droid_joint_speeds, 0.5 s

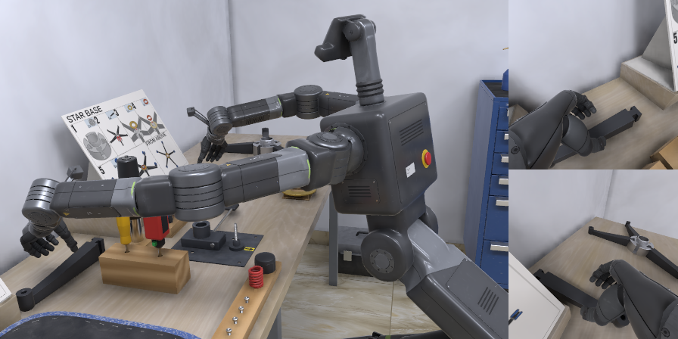R joints 105 5 -100 61 53 -84 135, 722 -39 86, 42 21 -88, 43 -90 0, 49, tips 15 15 124, 21 79 126, 4 79 126, -12 79 121, -28 81 110. L joints 113 78 -108 51 134 -58 -18, 539 619 87, 10 -46 -88, -98 -21 0, 49, tips 15 -14 124, 20 -78 125, 4 -79 125, -12 -79 121, -28 -81 109. Torso joints 158. Base. Camera -448 1118 591, 60 -74 -32, -79 -62 -4

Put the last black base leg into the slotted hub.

[-0.09, -0.01, -0.03, -0.02, -0.08, 0.05, 0.05, 0.49, 0.000, 0.000, 0.000, 0.000, 0.000, 0.000, 0.000, 0.000, 0.000, 0.000, 0.000, 0.000, 0.000, 0.000, 0.000, -0.17, -0.03, 0.02, -0.03, 0.13, 0.09, -0.11, 0.49, 0.000, 0.000, 0.000, 0.000, 0.000, 0.000, 0.000, 0.000, 0.000, 0.000, 0.000, 0.000, 0.000, 0.000, 0.000, 0.000, 0.000, 0.000, 0.000]
